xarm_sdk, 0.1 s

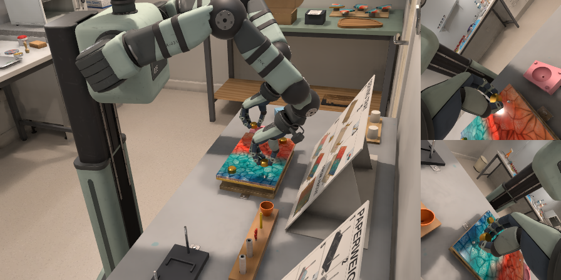R 432 -121 107, 0 0 -100, -99 16 0, 16, tips 13 25 104, 18 53 105, 4 54 105, -10 48 102. L 383 96 107, -2 -1 -100, 99 -17 -1, 17, tips 13 -24 104, 18 -52 105, 4 -53 105, -11 -47 102. Base. Camera 497 -1035 700, -19 85 -49, 98 18 -7
right.set_servo_cartesian([432.1, -121.4, 106.7, 179.8, 0.2, -98.9])
right.set_gripper_position(170)
right.move_thumb(13.3, 24.8, 104.3)
right.move_index(18.3, 53.4, 105.2)
right.move_middle(3.7, 53.6, 105.4)
right.move_ring(-10.2, 47.7, 102.4)
left.set_servo_cartesian([383.2, 96.5, 107.0, -179.2, 0.8, 80.4])
left.set_gripper_position(174)
left.move_thumb(12.9, -23.6, 104.2)
left.move_index(18.0, -52.3, 105.4)
left.move_middle(3.5, -53.0, 105.3)
left.move_ring(-10.5, -46.9, 102.1)
base.move(0.0, 0.0, 0.0)

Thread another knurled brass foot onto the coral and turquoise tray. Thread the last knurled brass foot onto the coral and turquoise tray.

right.set_servo_cartesian([433.0, -119.6, 104.1, 179.8, 0.1, -85.9])
right.set_gripper_position(10)
right.move_thumb(14.2, 38.8, 100.3)
right.move_index(17.3, 45.2, 103.0)
right.move_middle(3.8, 47.6, 103.4)
right.move_ring(-10.2, 47.6, 102.4)
left.set_servo_cartesian([382.9, 98.5, 104.2, -179.1, 0.8, 93.9])
left.set_gripper_position(12)
left.move_thumb(13.8, -38.2, 100.2)
left.move_index(16.9, -45.3, 103.2)
left.move_middle(3.8, -45.2, 102.4)
left.move_ring(-10.5, -47.6, 102.1)
base.move(0.0, 0.1, 0.0)
